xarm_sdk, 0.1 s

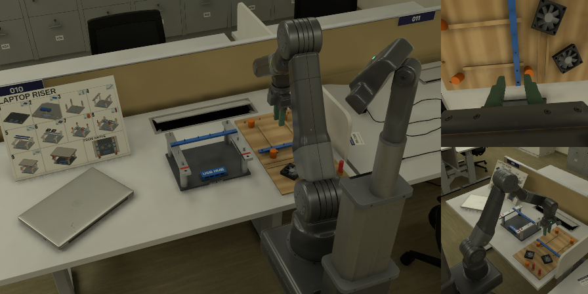R 565 -109 142, 0 0 -100, -100 0 0, 31. Base. Camera -843 581 1213, 75 -25 -61, -33 -94 -2
arm.set_servo_cartesian([565.3, -108.9, 141.9, -179.9, 0.2, -90.0])
arm.set_gripper_position(238)
base.move(0.0, 0.0, 0.0)

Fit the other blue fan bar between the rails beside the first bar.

arm.set_servo_cartesian([561.9, -138.3, 130.4, -179.9, 0.0, -90.1])
base.move(-0.1, 0.0, 0.0)
